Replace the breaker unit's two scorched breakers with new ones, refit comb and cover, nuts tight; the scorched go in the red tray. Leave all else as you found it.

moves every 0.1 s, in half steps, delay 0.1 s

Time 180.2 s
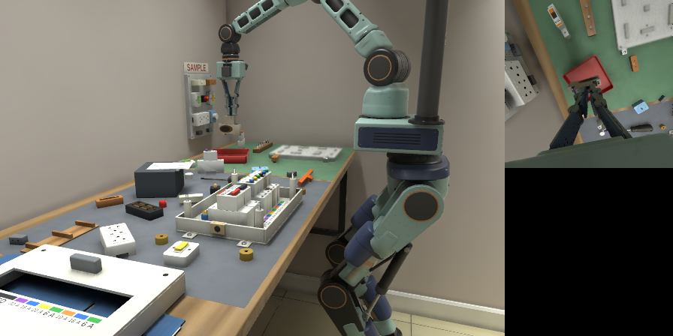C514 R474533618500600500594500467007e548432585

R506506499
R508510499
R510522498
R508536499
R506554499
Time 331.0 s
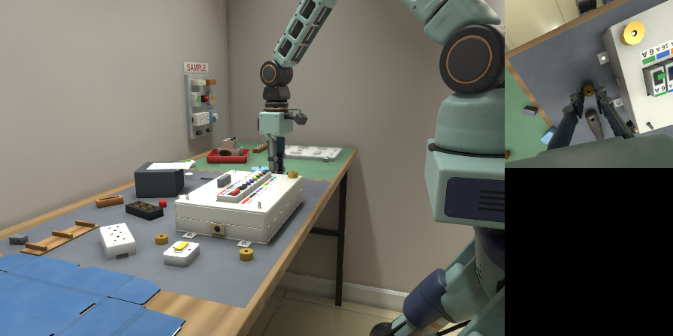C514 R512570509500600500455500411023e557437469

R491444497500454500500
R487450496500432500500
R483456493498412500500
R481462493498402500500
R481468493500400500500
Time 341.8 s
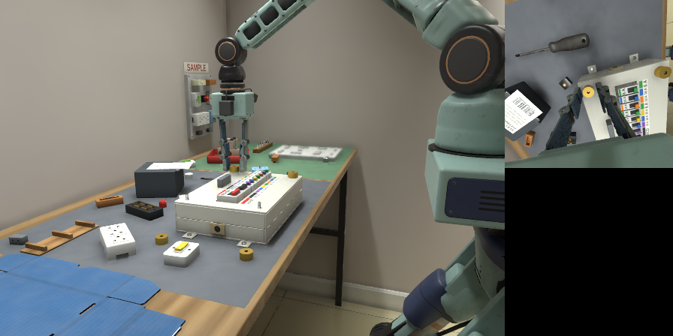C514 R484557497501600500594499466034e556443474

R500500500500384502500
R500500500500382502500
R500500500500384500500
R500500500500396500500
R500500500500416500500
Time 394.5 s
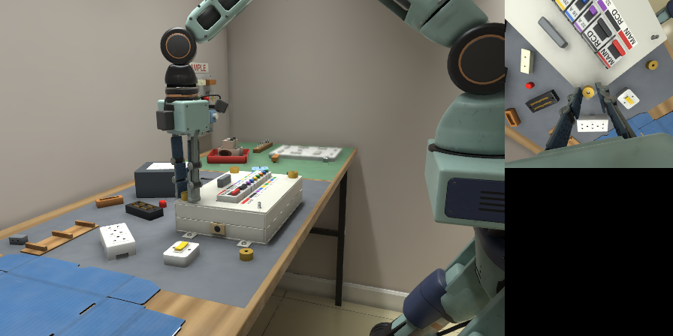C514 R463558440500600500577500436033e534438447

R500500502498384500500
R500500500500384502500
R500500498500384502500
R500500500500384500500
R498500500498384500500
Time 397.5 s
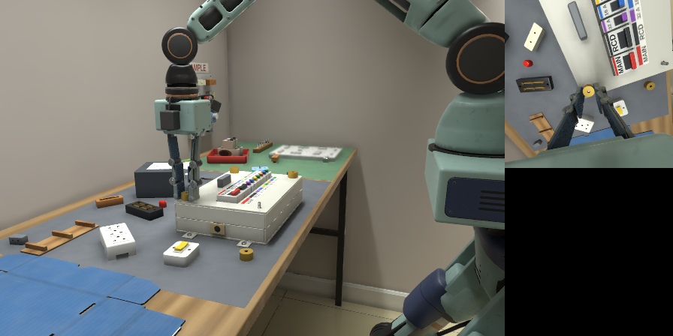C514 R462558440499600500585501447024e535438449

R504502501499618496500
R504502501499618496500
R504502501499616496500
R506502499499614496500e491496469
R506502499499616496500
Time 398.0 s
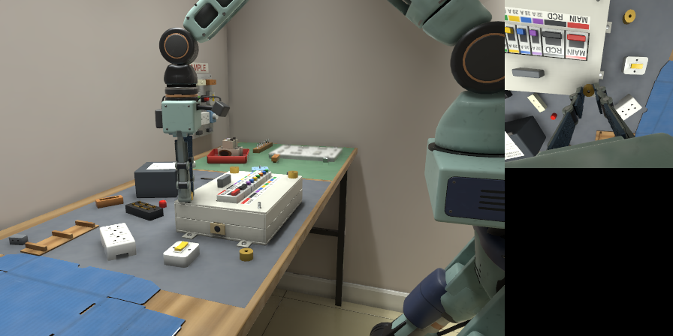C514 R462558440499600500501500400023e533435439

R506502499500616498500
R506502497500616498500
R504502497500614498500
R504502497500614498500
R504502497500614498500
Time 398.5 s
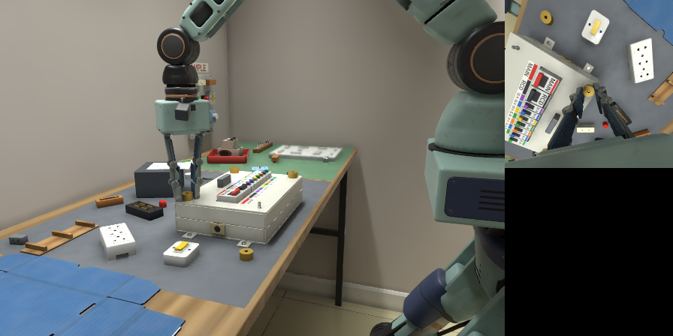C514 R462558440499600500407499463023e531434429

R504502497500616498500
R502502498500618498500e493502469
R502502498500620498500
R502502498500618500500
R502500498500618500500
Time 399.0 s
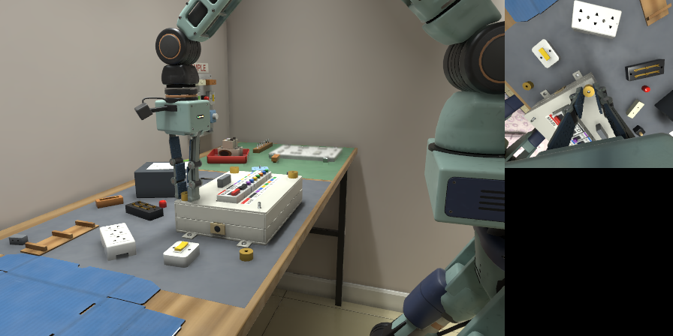C514 R462558440500600500418500557024e529434420

R502500500500618500500
R500500500500598500500
R500500500500572500500
R500500500502542500500
hold
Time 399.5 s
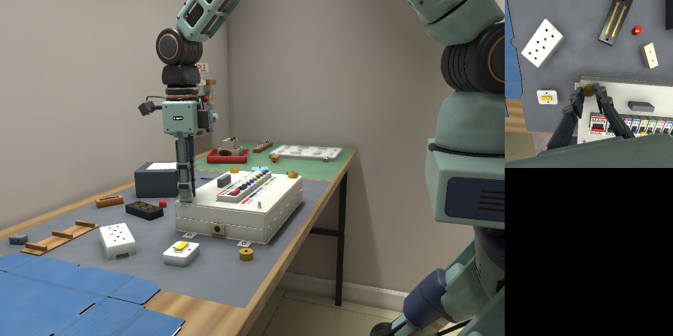C514 R463558439500600499505501600024e527435411

hold
hold
R500500500500506500500
R500500500500512500500
R500500500500518500500
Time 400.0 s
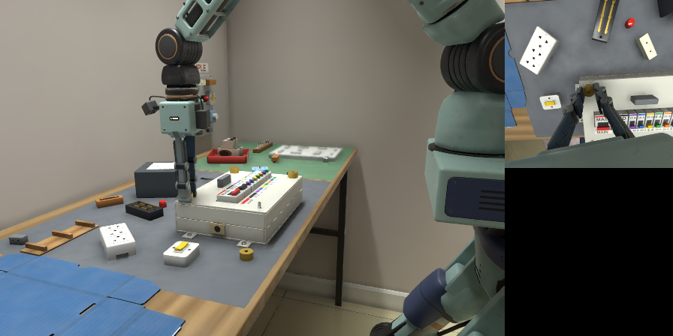C514 R463558439500600500514500599023e527436410

R500500502500522500500e495508481
R500500502500520500500
R500500502502516500500e495506481
R500500502500512500500
hold
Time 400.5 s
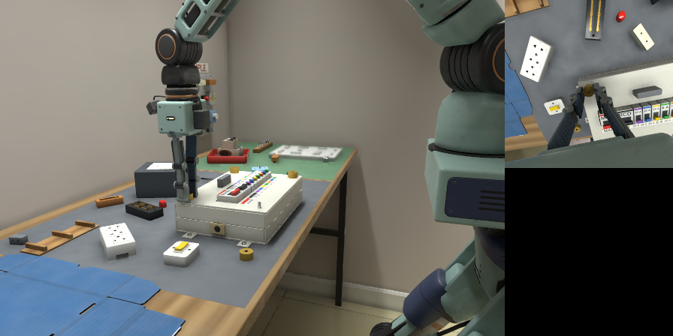C514 R463558439500600500529500596023e526437406

hold
R500500502502502500513
hold
hold
hold
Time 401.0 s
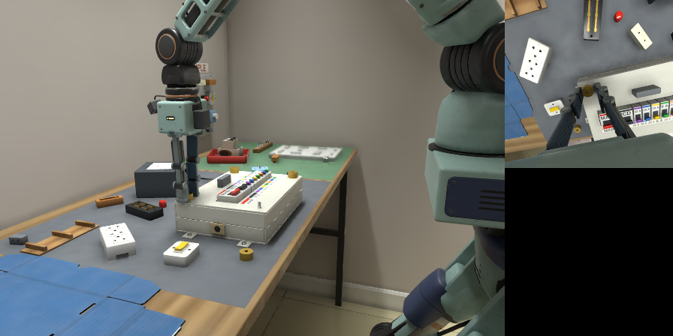C514 R463558440500600500531500595030e526437406

R500498498
R500490498
R500480498500494500500e506496489
R505468493500478500500e514488484
R510462486500456500500e525476492
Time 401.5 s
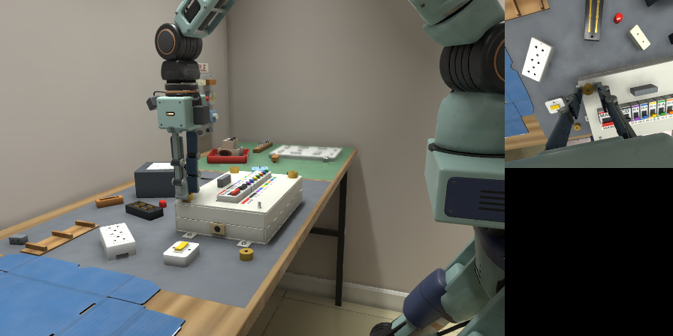C514 R463555439500600500527500596036e527437405

R521470479500430500500
R532480469500408498500
R537490462500398498500
R540496459500394500500
R542500457500392500500
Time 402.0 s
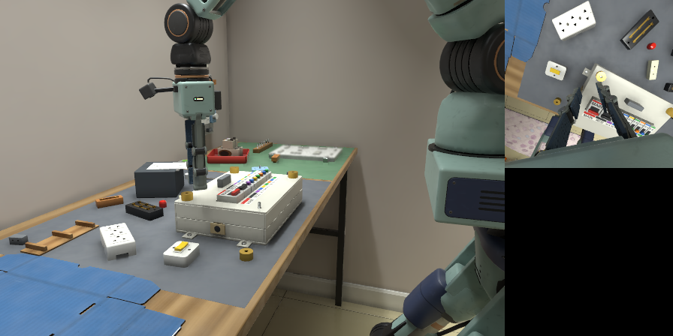C514 R470549432500600500453499588036e535428405

R542500457500390498500
R542500457500390498500
R540500459498394498500
R540506459498392498500
R537512462500392498500
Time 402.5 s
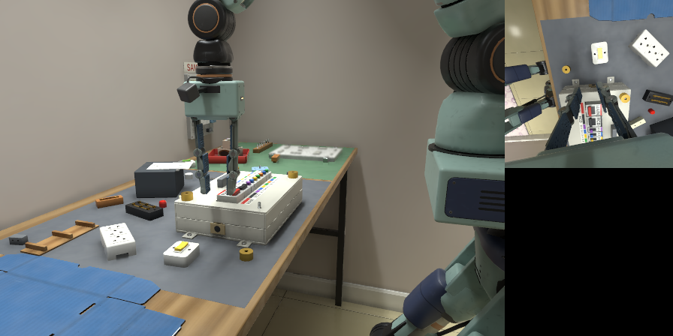C514 R482549420500600500400500505036e546421409

R533524467500392498500
R530534469500390500500
R526542474500392500500
R526546474500392498500
R523544478500400498500
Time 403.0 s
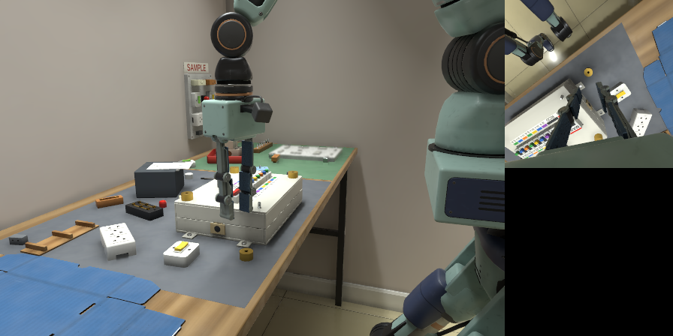C514 R490556412500600501436500423036e547420413

R519538481498412500500
R514528486498434500500
R509518491500458500500
R503508495500482500500
R502502498
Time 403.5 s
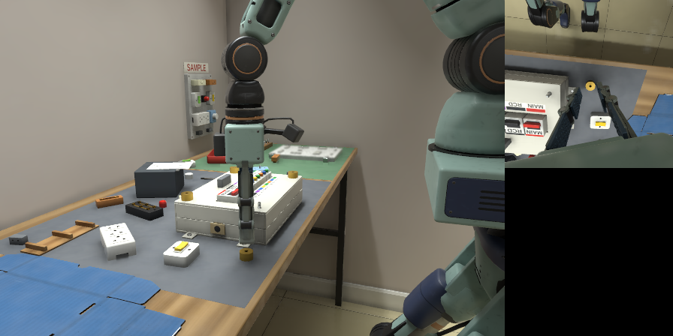C514 R494566408500600501504501400036e542423416

hold
hold
R500502500
R498506500
R498512498
R498516498
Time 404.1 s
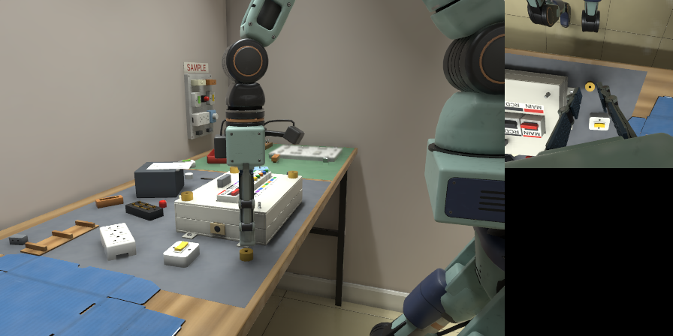C514 R494566408500600500505500400036e542423416

R498522498
R498524498
R498522498
R500520500
R500514500
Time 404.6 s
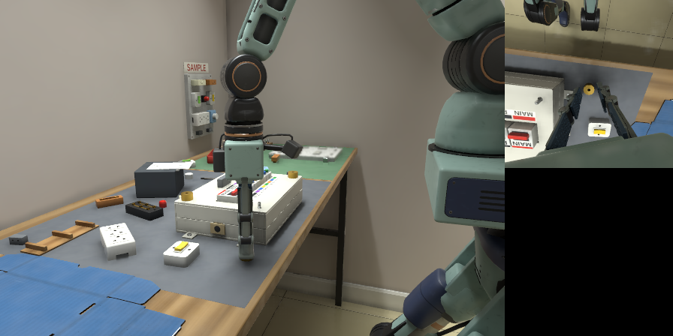C514 R494572407500600500504500400036e537426416

R500508500
R500504500
hold
hold
R500500500500500500476
hold
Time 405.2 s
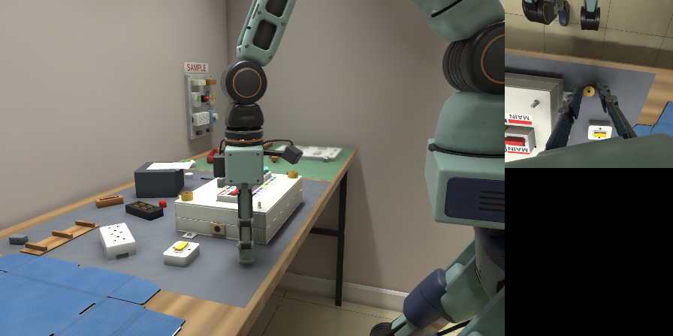C514 R494574407500600500504500400036e536428415

hold
hold
hold
hold
hold
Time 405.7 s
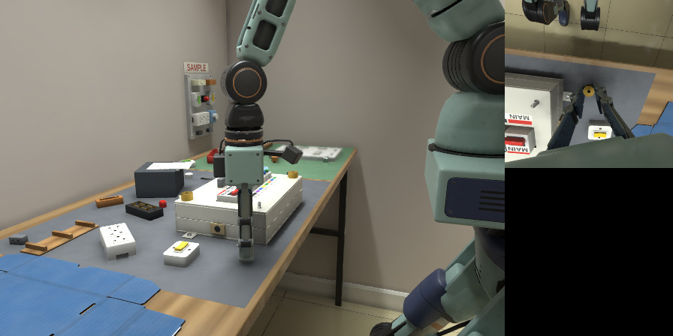C514 R494574407500600500504500400023e535428415

hold
R500490500
R500478500500498500500
R500460500500496500500
R500446500500490500500
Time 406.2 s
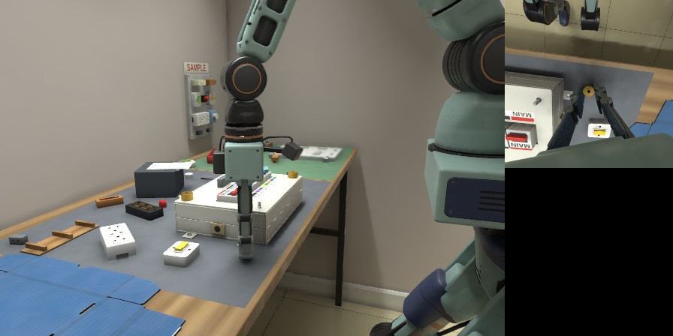C514 R494573407500600500505500400023e537426416

R503444504500472498500
R503450506500450498500
R502460510500426500500
R502466512498406500500
R504470512498396500500
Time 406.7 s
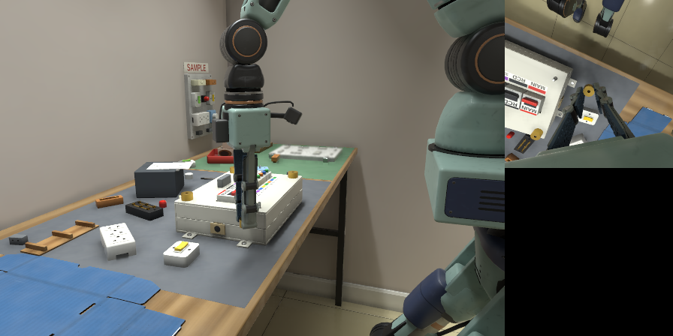C514 R494559408500600500533500406023e547420420

R504472512500394500500
R504474514500392500500
R504476516500390500500
R504480516500394500500
R507484519500392500500
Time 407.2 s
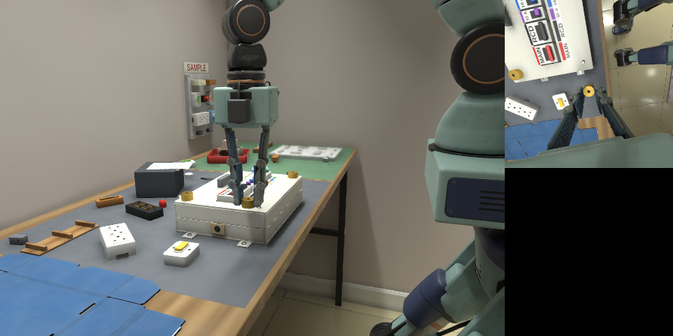C514 R495551412500600500599500484023e554418429

R510492523498392500500
R510498527498392500500
R509500529500392502500
R510500527500392502500
R510500527500394500500
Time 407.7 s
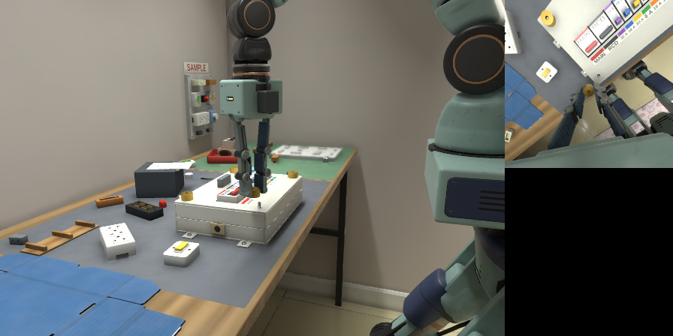C514 R497549419500600500565500576023e558418439

R511500529500394500500
R508504525498400500500e511520559
R509506519498412500500e510536577
R506506513500434500500e508540576
R501506508500460500500e505534556
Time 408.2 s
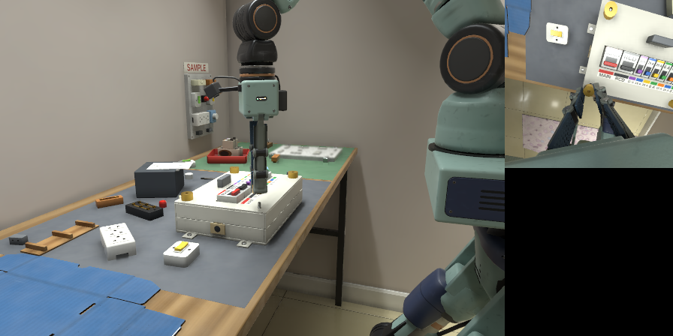C514 R500549426500600500485500599023e561424454

R500504502500482500500e500518528
hold
hold
R500500498500500500500
hold
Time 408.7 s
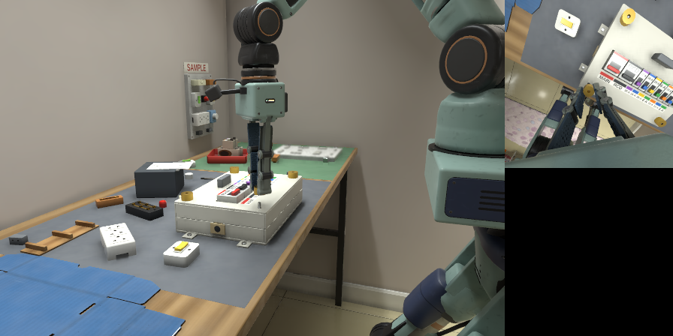C514 R500550427500600500460500592023e562428462

hold
Re501504508
R498502500
R500506500e497514517
R500510498e495516519
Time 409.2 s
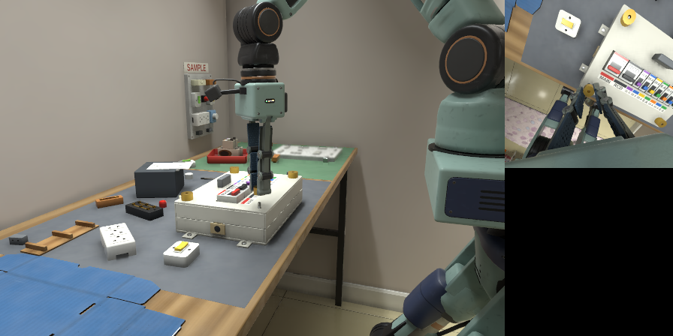C514 R500550427500600500460500592023e561429463

R500512500e494512511
R500512500
R500512500
R500512500
R500512498
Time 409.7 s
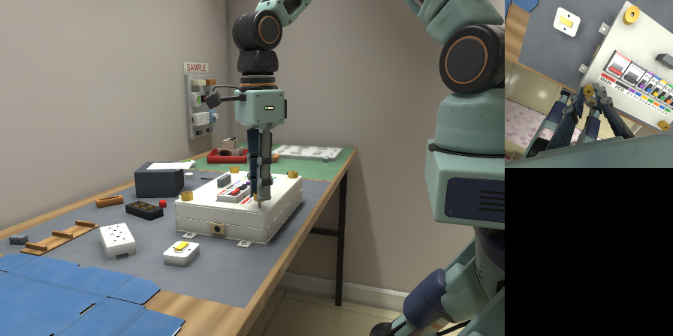C514 R500554427500600500460500592023e559432465

R500510498
R500508500
hold
R500502500
hold
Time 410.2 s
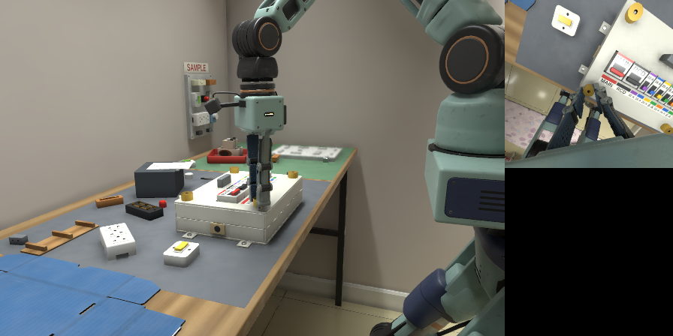C514 R500556427501600500460500592023e558433465

hold
R500502500
R500506500500504500500
R502504500500532500500
R502504500500564500500
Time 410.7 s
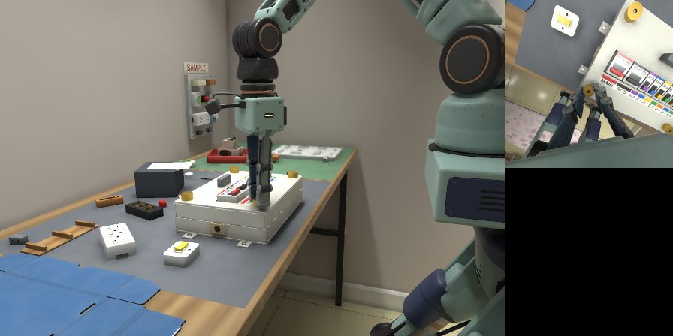C514 R500556427500600500461500592023e557433465

R502504500500590498500
R502504500500608498500
R502504500500616498500
R502504500500616498500
R502504500502616498500
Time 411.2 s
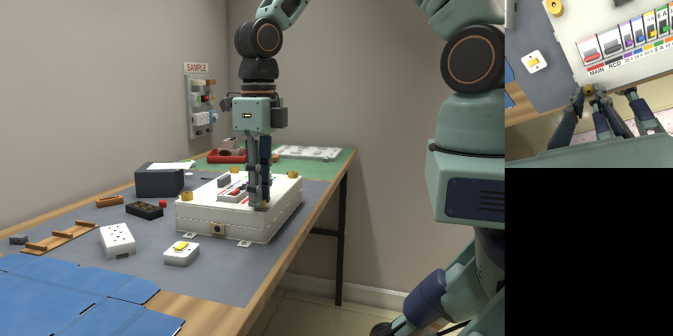C514 R500556427499600500552501585023e557426455

R502504502502616498500
R502504502499620496500
R502504502499620496500
R502504502502620498500e491490465
R502504502502618498500
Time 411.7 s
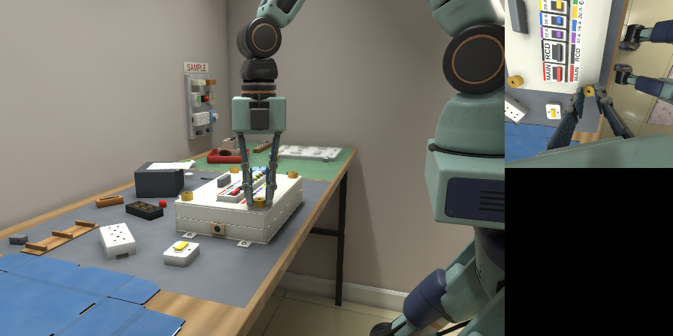C514 R500556426499600499600501493023e556421442

R502504502499618496500
R502504502499620496500
R504504501501616496500
R504504501502618498500
R504504501500616498500
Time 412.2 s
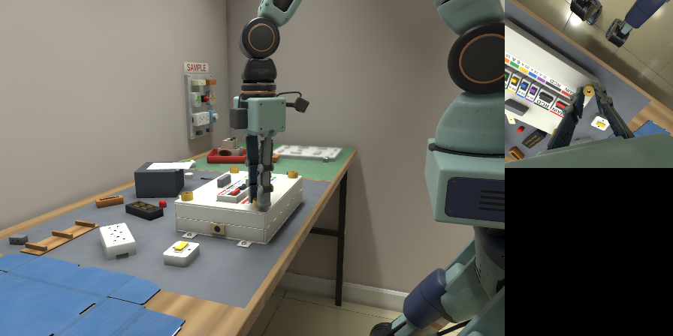C514 R500556426499600500548500412023e555418433

R504504501500620498500
R504504501500618498500
R504504501500618498500
R504504501500616498500
R504504501500618498500
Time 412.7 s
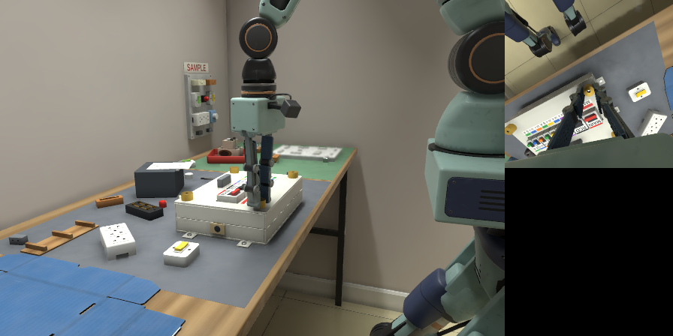C514 R500556426499600500436500423023e554417424

R504504501500616498500
R504504501500618498500e495502483
R504504501500620498500
R504504501500618498500
R504504501500616498500
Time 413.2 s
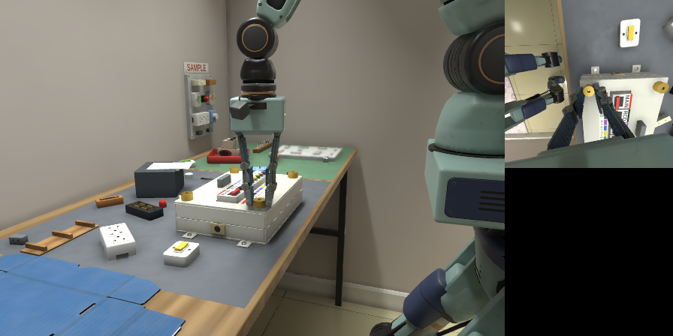C514 R500556426500600500403500523023e553417418

R504504501500616500500
R504502501500618500500
R504502501500614498500
R504502501500596498500
R504502501500572498500
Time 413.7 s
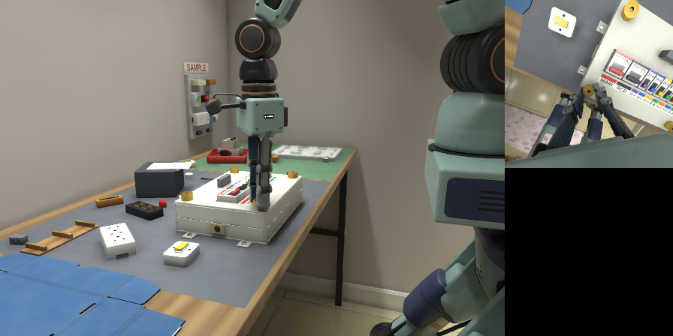C514 R500557426500600500464500593023e552417410

R504502501500540498500
R504502501500514498500
hold
hold
R504502501500500500511
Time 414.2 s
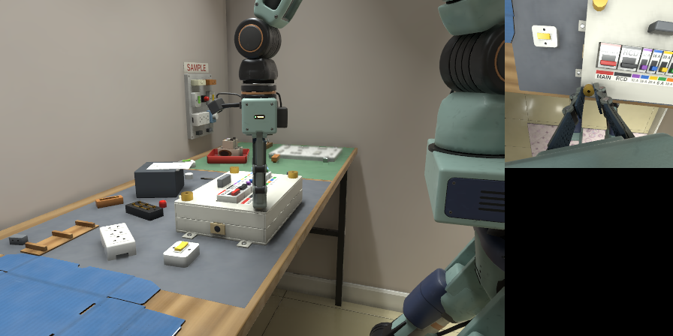C514 R500557425500600500497500600023e551418408

hold
R502502502
hold
R500500500500496498500
R500500500500468498500
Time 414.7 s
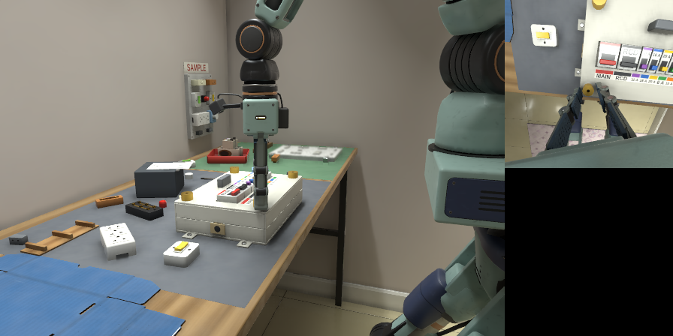C514 R500557426500600500497500600034e551418408

R500500500500436500500
R500500500500410500500
R500500500500392500500
R498500500498382500500
R500500500498382500500
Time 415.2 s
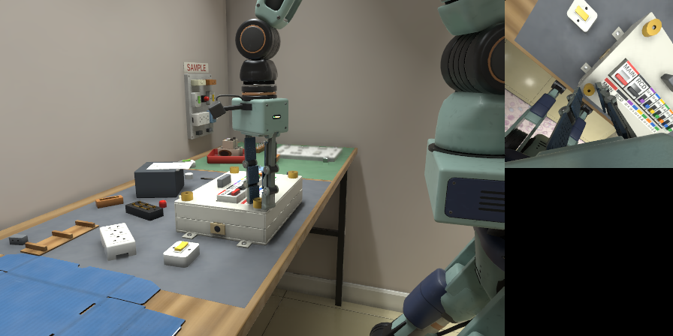C514 R500557426500600500429500570034e552417412

R500500500500382500500
R500500500500380500500
R500500500500382500500
R500500500498382500500
R500500500498382500500
